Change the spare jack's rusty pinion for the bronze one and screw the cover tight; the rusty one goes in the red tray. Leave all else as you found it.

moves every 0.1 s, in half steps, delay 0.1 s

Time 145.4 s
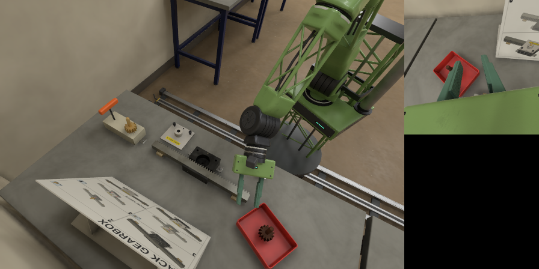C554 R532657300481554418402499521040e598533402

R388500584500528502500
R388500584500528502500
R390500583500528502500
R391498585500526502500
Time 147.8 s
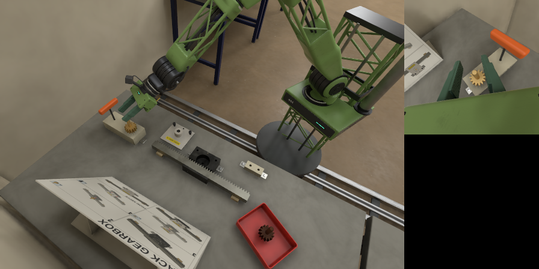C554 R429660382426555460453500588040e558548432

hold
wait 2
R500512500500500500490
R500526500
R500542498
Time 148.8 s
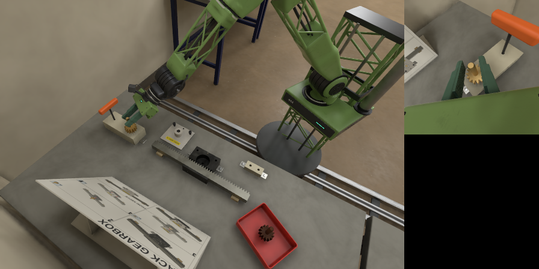C554 R429671381426555460453500588030e553553431

hold
hold
R500498500500500500470
R500500500
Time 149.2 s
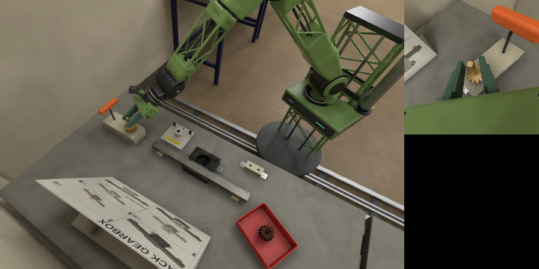C554 R429672381426555460453500588030e552554431

hold
hold
hold
hold
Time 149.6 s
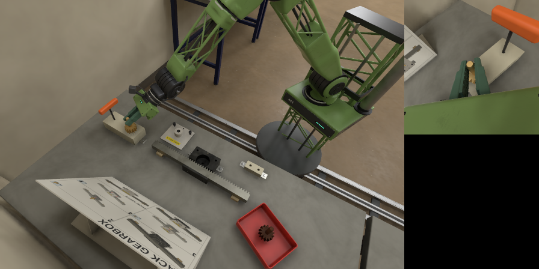C554 R429672381426555460453500588013e553554431

hold
hold
R500492500
R500482500
R502472500
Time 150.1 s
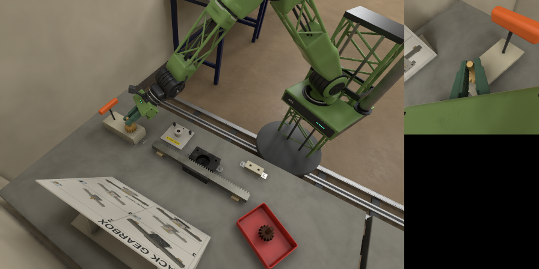C554 R429671381426555461453500588013e553554431

R504470499
R509464496500498500500
R522460489500496500500
R552464475500492500500
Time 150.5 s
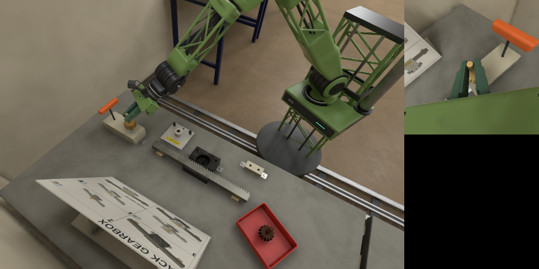C554 R432663380427555459452500587013e558548432

R579476461500486500500
R601486449500482502500
R612496445500480500500
R618500441500478500500
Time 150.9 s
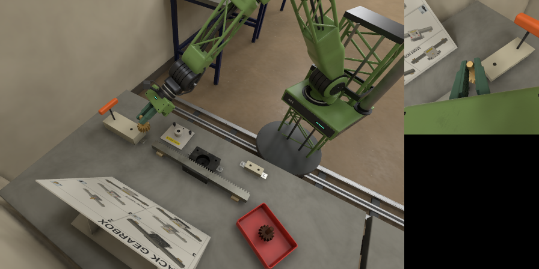C554 R452660370432555451441500581013e569540429

R620502441500478500500
R620504441500478500500
R616502442500480498500
R610502445500480498500
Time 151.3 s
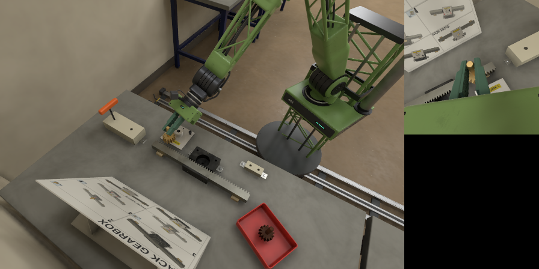C554 R478660358440555441430500571013e580534425

R601504449500482500500
R592506456500484500500
R583508460500484500500
R563514471500488500500
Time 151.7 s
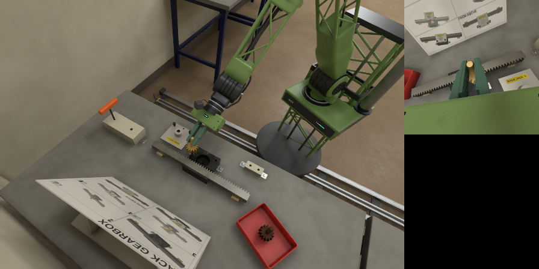C554 R499661348448555434422499562013e588531421

R541520480500492498500
R522520489
R511518495
R505514497
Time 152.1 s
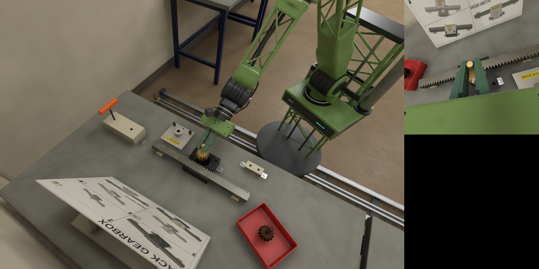C554 R505666345451555433419500559013e587532419

R501510498498498500500
hold
R500500502500500500500
hold
